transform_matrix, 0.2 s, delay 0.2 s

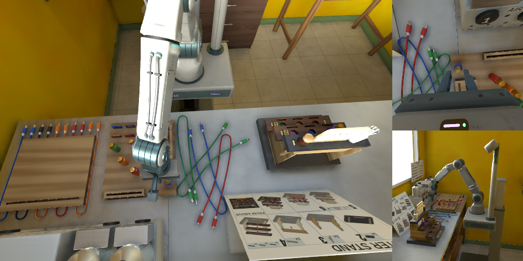R 580 -94 119, 17 0 -98, 1 -100 0, 30. Base. Camera 669 2 740, -40 3 -92, 6 100 1
matrix: 0.985 0.010 0.174 0.580 0.010 -1.000 -0.001 -0.094 0.174 0.003 -0.985 0.119; gripper: 0.030
base: 0.000 0.000 0.000

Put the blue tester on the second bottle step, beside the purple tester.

matrix: 0.984 0.008 0.177 0.581 0.008 -1.000 -0.004 -0.095 0.177 0.006 -0.984 0.115
